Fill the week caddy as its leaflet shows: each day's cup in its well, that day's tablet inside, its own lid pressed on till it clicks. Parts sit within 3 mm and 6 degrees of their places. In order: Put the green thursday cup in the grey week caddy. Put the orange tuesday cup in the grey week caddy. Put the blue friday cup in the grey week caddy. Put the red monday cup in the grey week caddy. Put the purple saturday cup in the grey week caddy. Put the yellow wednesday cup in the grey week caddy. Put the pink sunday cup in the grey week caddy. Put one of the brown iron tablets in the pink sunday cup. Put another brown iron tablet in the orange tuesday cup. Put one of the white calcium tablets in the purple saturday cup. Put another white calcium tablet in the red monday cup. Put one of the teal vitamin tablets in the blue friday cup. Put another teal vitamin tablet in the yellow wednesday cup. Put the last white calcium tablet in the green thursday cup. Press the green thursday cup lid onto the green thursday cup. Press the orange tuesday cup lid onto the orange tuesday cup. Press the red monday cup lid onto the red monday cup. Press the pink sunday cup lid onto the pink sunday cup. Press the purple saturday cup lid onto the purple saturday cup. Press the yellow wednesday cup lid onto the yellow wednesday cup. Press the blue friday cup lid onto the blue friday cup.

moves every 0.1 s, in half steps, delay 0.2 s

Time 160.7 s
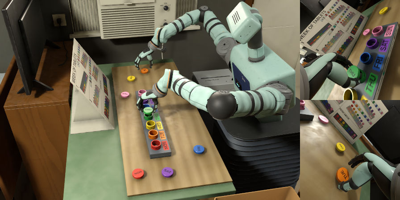C535 R488707625500600499401500483057t513504605i518574605m504574605e573646666 L494698513500600500596500473037t514485605i518436605m504435605e555641443

L503498497
hold
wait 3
L503502500t500483497i499511498m500505499
L506508501t501480495i499514497m500506499
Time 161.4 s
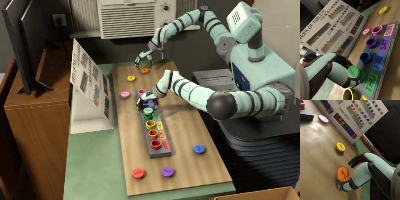C535 R488707625500600499401500483057t513504605i518574605m504574605e574646666 L494699513500600500596500473037t514485604i518436605m504435605e555642443

L504512499t501479495i499515497m500507499
L502512499t501479495
L502512499m501508498
L503512497
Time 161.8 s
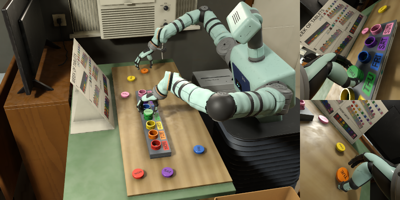C535 R488707625500600499401500483057t513504605i518574605m504574605e574646666 L495701514500600500596500473036t513484604i518436605m503436605e554643443

L503512497
L503512497
L503512497
L502510499
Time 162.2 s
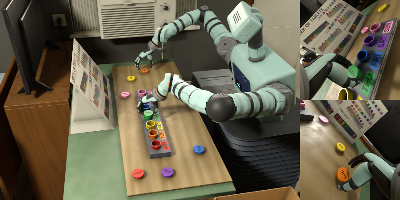C535 R488706625500600499401500483057t513504605i518574605m504574605e573646666 L495703514500600500596501473036t513485604i518437605m504436605e554644443

L502502499
L502498499
L502498499
L503498497
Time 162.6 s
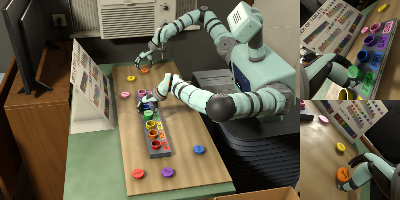C535 R488707625500600499401500483057t513504605i518574605m504574605e573646666 L495703514500600500596500473036t513485604i518437605m504436605e554644443

L503498497
hold
R502500499t500503500i500497500m500497500 Lt501484497i500511498m500505499
R500514500t500508500i500492500m500492500 L503498497500498500500t500494500i500504500m500502500
R500528500t500512500i500488500m500488500 Lt500501500i500499500m500499500
